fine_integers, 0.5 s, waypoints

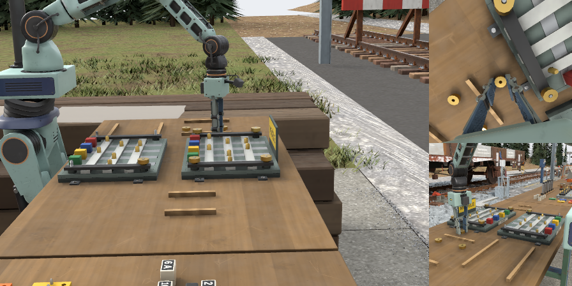R 609 -112 25, 0 -1 -100, -29 -96 1, 29. Base. Camera 574 -1971 439, 1 97 -24, 100 -2 -2
60948,-11241,2460,30931,-4629,-4,2855,0,0,0

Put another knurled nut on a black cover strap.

60949,-11238,4459,30950,-4490,41,1958,9,-5,0
